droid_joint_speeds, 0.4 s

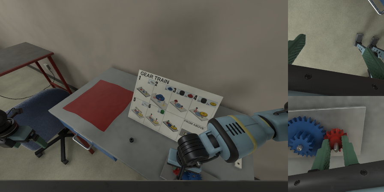R joints 89 37 -117 131 -121 72 -61, 259 -146 852, 0 0 -100, 31 95 0, 22. L joints 48 87 -57 110 80 -72 24, 334 494 909, -1 0 -100, 0 -100 0, 110. Torso joints 501. Base. Head 0 45. Camera 116 0 1429, 71 0 -71, 0 -100 0

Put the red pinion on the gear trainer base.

[-0.05, -0.02, -0.02, -0.05, -0.06, -0.03, -0.01, 1.00, 0.00, 0.00, 0.00, 0.00, 0.00, 0.00, 0.00, 0.00, 0.000, 0.000, 0.000, 0.000, 0.00, 0.00]
